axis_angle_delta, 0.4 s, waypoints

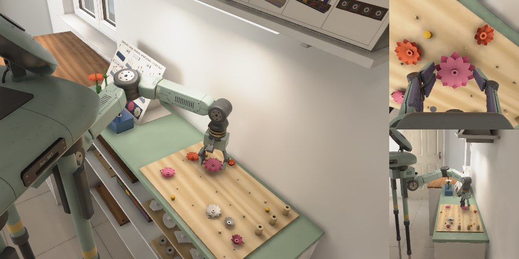R 547 -426 54, 0 0 -100, -9 -100 0, 79. Base. Camera -362 -563 878, 78 19 -59, 29 -95 7

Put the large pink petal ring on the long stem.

position: 4.4 13.2 7.8; rotation: 0.03 0.03 1.00 6.9; gripper: 7.5
base: 0.0 0.0 0.0
